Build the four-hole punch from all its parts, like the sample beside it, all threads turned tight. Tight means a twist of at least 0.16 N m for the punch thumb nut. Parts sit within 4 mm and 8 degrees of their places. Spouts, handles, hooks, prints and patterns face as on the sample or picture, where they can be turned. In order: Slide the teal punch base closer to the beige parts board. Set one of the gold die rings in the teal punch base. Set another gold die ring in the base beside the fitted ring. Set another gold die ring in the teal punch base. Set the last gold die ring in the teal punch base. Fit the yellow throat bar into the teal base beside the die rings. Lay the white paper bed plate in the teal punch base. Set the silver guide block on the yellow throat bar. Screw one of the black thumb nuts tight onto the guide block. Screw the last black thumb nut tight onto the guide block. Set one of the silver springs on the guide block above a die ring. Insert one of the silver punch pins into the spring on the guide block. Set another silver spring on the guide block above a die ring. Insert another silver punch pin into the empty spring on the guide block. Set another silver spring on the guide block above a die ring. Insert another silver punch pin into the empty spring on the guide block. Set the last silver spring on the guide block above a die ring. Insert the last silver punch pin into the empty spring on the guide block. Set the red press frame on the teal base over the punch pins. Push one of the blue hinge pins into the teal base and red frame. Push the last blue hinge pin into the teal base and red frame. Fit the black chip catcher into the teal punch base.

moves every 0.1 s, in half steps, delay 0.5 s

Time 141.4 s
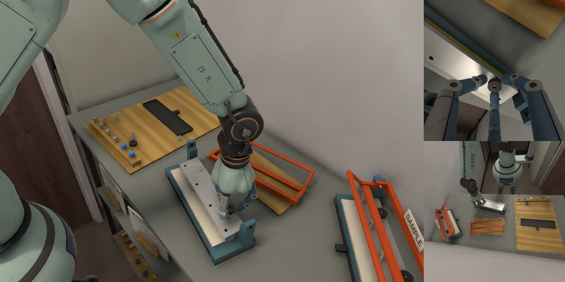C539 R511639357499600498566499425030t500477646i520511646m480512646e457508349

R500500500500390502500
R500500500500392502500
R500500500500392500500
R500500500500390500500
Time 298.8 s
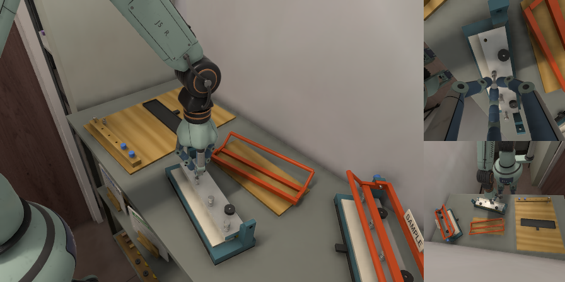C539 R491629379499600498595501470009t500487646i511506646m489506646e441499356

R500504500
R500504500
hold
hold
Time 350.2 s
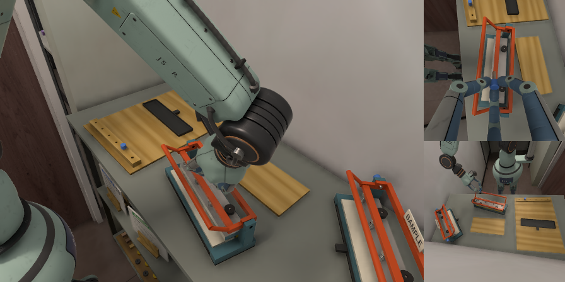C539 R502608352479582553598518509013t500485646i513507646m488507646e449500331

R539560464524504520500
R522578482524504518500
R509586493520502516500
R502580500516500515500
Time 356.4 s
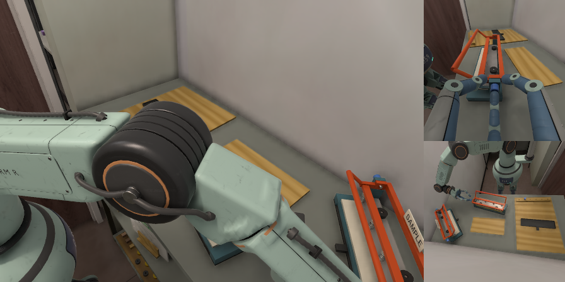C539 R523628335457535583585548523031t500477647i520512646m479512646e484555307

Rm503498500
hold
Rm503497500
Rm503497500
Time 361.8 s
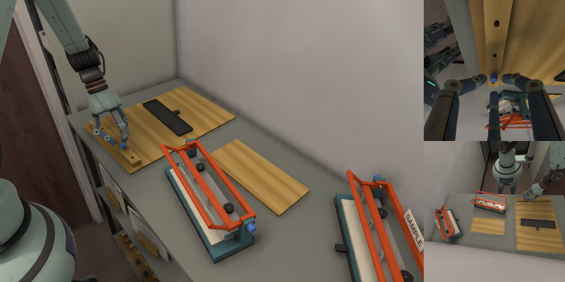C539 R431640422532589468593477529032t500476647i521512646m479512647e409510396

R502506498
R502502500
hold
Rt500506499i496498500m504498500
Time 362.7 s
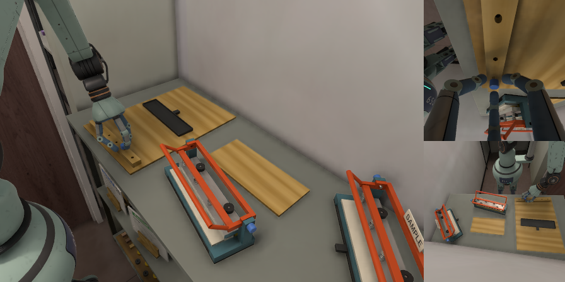C539 R432645420532589468593477529032t500476647i521512646m479512647e411513398

Rt500505500i496498500m505497500
Rt500501500i499499500m501499500
Rt500503498i494497497m506497497
Rt500507496i490494494m510494494
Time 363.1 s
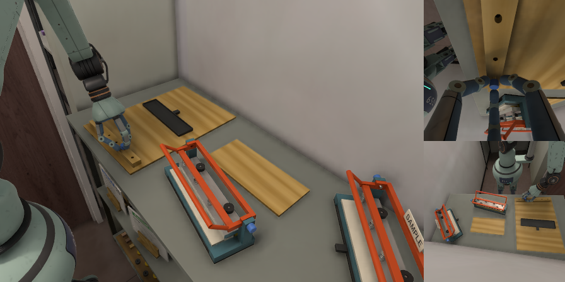C539 R432645420532589468593477529021t500482647i517510647m483509647e410513398

Rt500510494i487493492m513493492
Rt500509495i488493493m512493493
hold
Rm511494494
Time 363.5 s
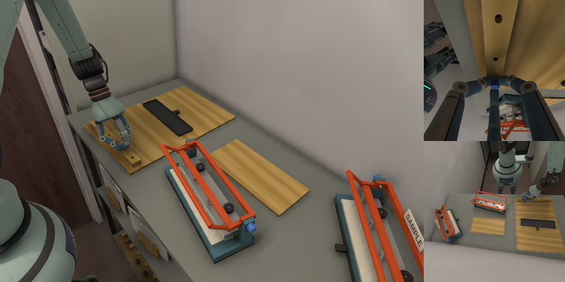C539 R432645420532589468593477529016t500485647i515508647m486508648e410513398

hold
hold
R500498500
R500496500
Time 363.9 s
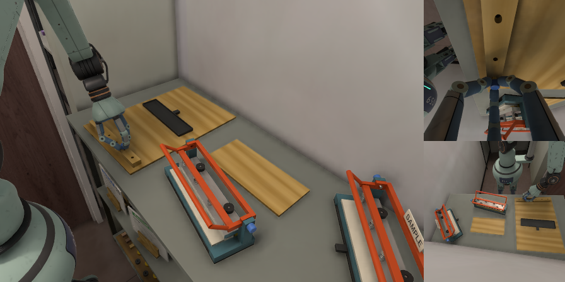C539 R432645420532589468593477529013t500486646i514508646m487507646e411513398

R500488500
R500480498
R500470498
R500464500
R502462500496498500500
R506464499494494503500
R510474501490486505500
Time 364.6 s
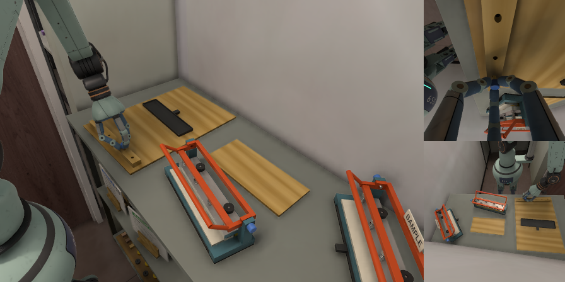C539 R432644420532589468593477529013t500486646i514507646m487507646e410512397

R514482503487480507500
R516490502483476508500
R518494502481472510500
R520496502479470512500
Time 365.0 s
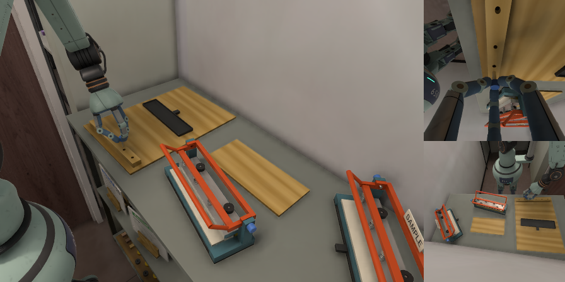C539 R433637420532589467593478530013t500486646i514507646m487507646e410508393

R520496500477470512500
R520498502479472510500
R520496502479472512500
R520496502479472512500
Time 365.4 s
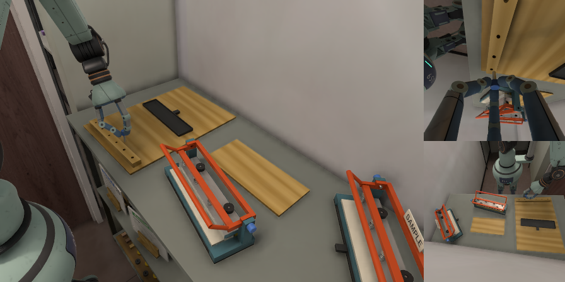C539 R435632420532587464588486545013t500486646i514507646m487507646e411507391

R520496502479472512500
R520496502479472514500
R520498502480472516500
R520498500477474514500
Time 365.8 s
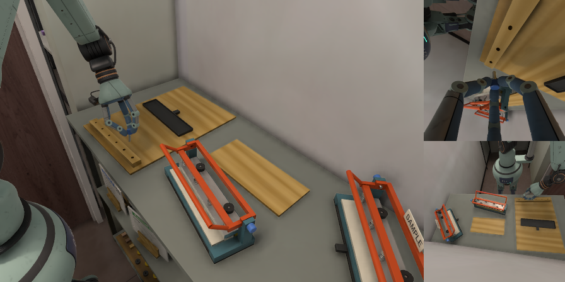C539 R440631420533584457577502564013t500486646i514507646m487507646e412509394

R522498502477474514500
R520500502480474516500
R520502502480476516500
R520502500478476516500
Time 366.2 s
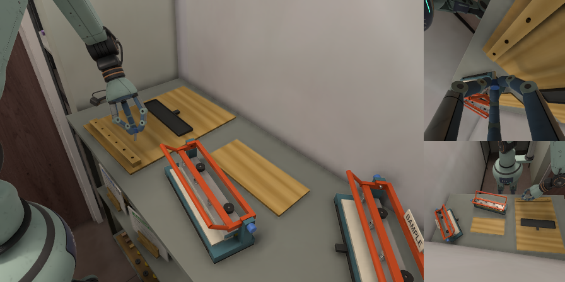C539 R444630421534580452560521577013t500486646i514507646m487507646e414512396

R520500502478474518500
R520500502480474518500
R520502500478476518500
R522500502478476518500
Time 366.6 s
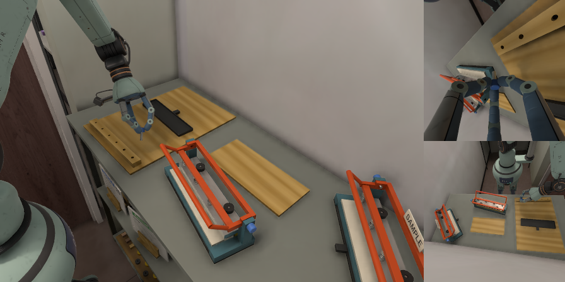C539 R449630421535576446540541582013t500486646i514507646m487507646e417516399

R522500502478478520500
R520502502478478520500
R520502502478476520500
R520500500478478520500
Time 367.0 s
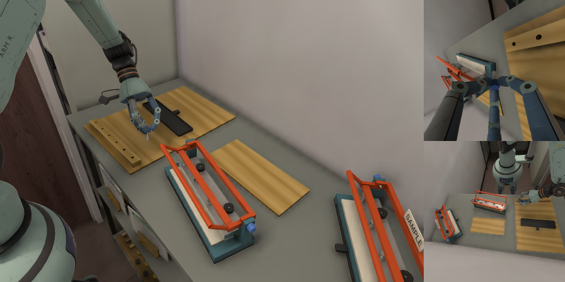C539 R454630421536572440517558580013t500486646i514507646m487507646e419519402

R520500502478478520500
R520502502478478520500
R520502502478480522500
R520502500478480522500
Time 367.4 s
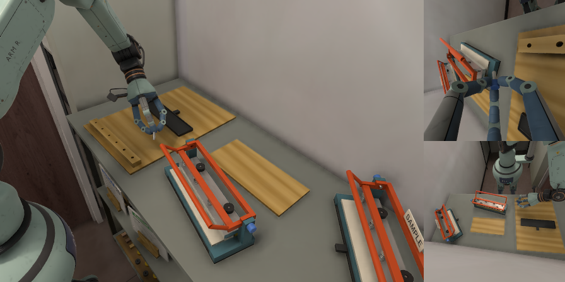C539 R458630421536567435494572570013t500486646i514507646m487507646e421524404

R520502500478480522500
R520504502478482524500
R522506502478482524500
R522506500478482524500
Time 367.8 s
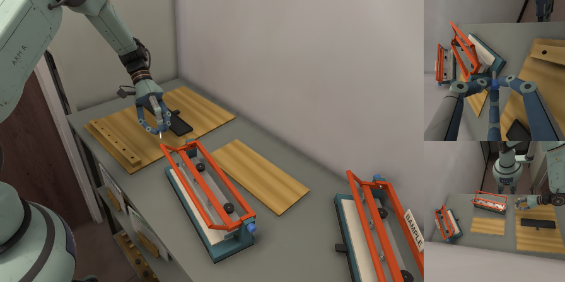C539 R463630421537561430471579554013t500486646i514507646m487507646e423528407

R520506500478482522500
R518506502478482522500
R520506502476482524500
R520506500477484526500
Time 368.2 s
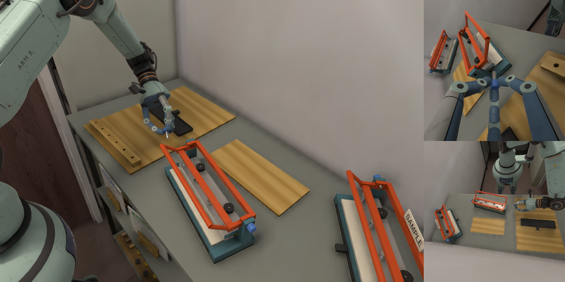C539 R467630422537556426450579535013t500486646i514507646m487507646e426533409

R520506502479484526500
R520506500478486524500
R518506500480488522500i489493494m510494495
R514504501484488520500
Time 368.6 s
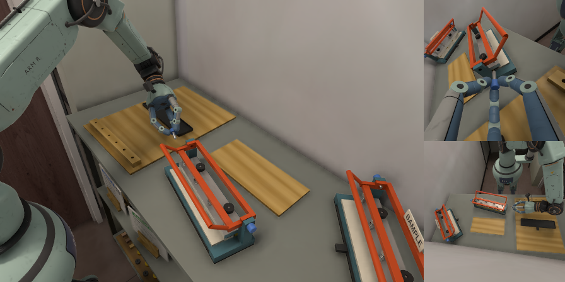C539 R472632422538550422432572514013t500486646i514507646m487507646e428539411

R510502501487492515500
R506502499493496509500
R504502502496498504500
hold
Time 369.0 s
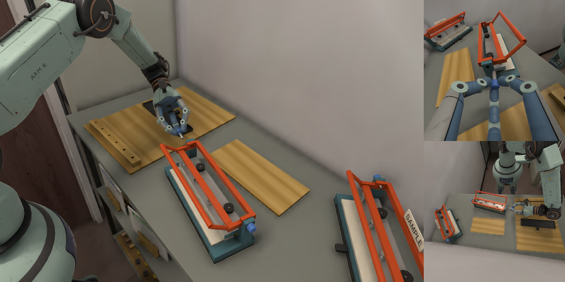C539 R477633422538544418419558493013t500486646i514507646m487507646e431546413

hold
hold
hold
hold
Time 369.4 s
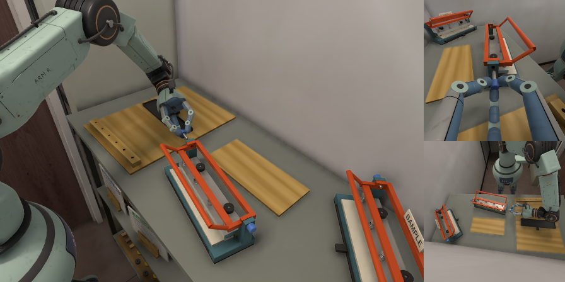C539 R479633422538540417413547483013t500486646i514507646m487507646e432549414

R502500496
R503500494
R505500489
R505502485
R505500487
R505500489
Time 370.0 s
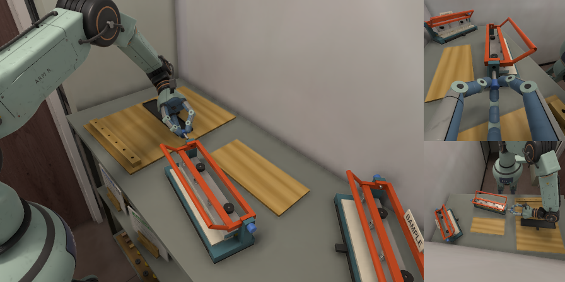C539 R479633422538540416413546483013t500486646i514507646m487507646e432550414

R505500489
R505500491
R503500494
R504500496
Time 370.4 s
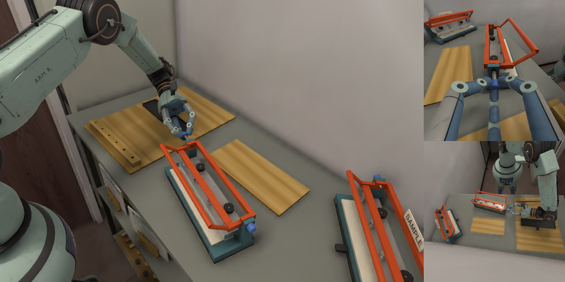C539 R480634419538540416413546483013t500486646i514507646m487507646e433549413

hold
hold
R500500498
hold
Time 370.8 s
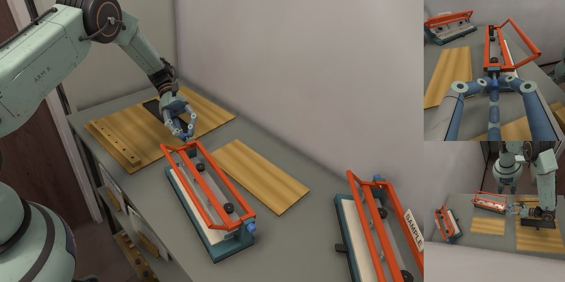C539 R481634417538540416413546483013t500486646i514507646m487507646e434547412

hold
R504500498500506498500
R506500497500510500500
R507502493500514500500
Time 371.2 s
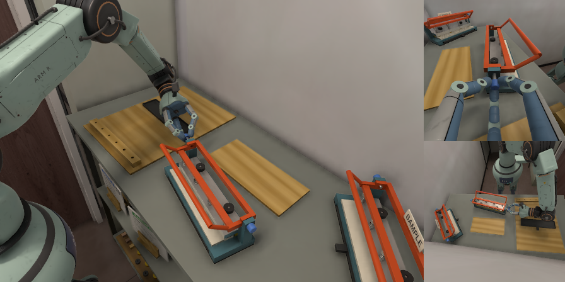C539 R482634417538540416413546483013t500486646i514507646m487507646e434547412

R509500491500516500500
R507500489500506500500
R503500488500494500500
R499500490500490500500
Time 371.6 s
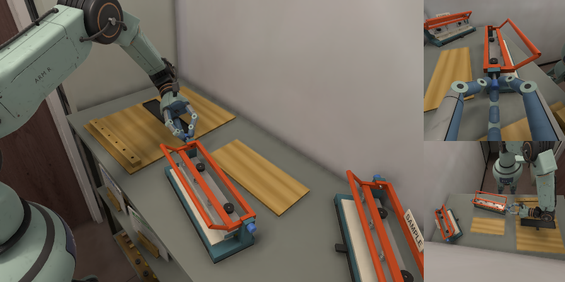C539 R482634417536540415413546485013t500486646i514507646m487507646e434548412

R499500494500490500500t500507497i492494496m508495496
R500500496t500502499i497498499m503498499
Rt500499500i501501500m499501500
Rt500497500i503502500m497502500
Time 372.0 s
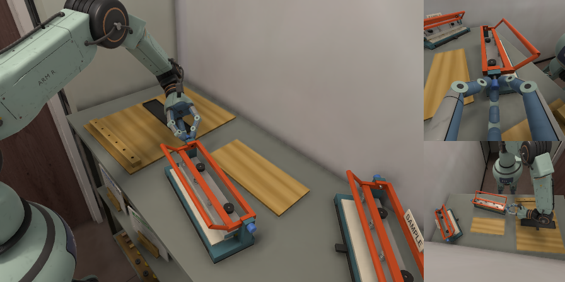C539 R483634415530540414412546490013t500486646i514507646m487507646e437550411

Rt500495500i504502500m496502500
Rt500491501i506503500m494503500
Rt500490501i504502500
Rt500489502m497502500
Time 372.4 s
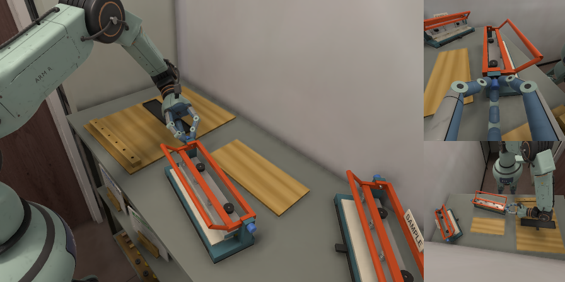C539 R483634414535540415413546485014t500486646i514508646m487507646e436547411

Rt500495501
Rt500500501
Rt500503500
hold
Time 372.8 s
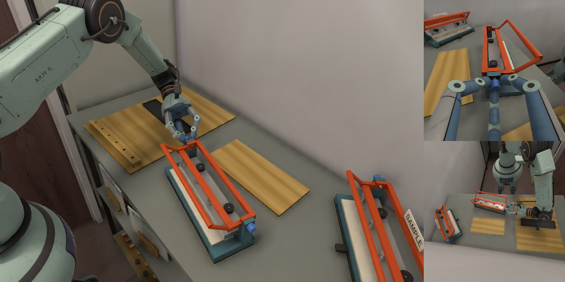C539 R483634414535540415412546485023t500483645i519510646m482510646e436547411

hold
R500500502
R499500506
R495498511
R491496513
R493488509
R496482502
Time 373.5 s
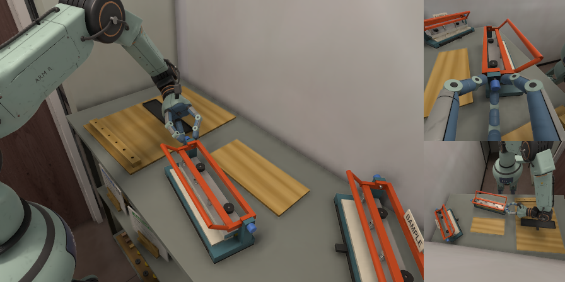C539 R483634414535540415412546486030t500477647i520511646m480511646e436547411

R500478498
R500480498
R502486496
R503494494
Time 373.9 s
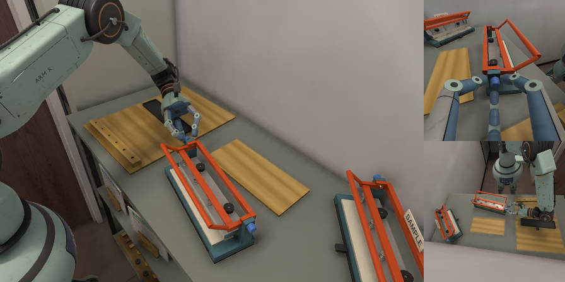C539 R482633416535540415412546486030t500477646i520511646m480511646e435547411

R505496491
R505498489
R505498487
R505498487
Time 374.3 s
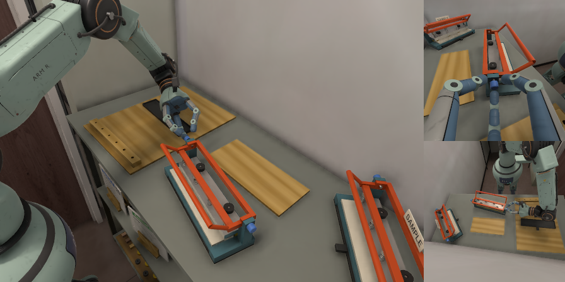C539 R482629416535540415412546486030t500477646i520511646m480511646e434544411

R505500491m502500500
R505500491
hold
Rm503498500
